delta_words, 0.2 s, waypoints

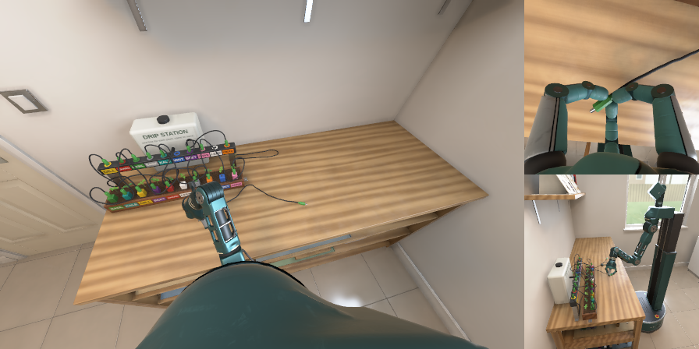R -230 661 325, -2 99 14, 99 4 -10, 9, tips 0 -15 136, 9 5 133, -12 7 135. Base. Camera 708, 0 77 64, 100 0 0

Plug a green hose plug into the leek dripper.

R left 83 up 25 near 15 tipaway 22 ccw 21 tipleft 2 close 9t500514491i490494492m517490487 B500500500
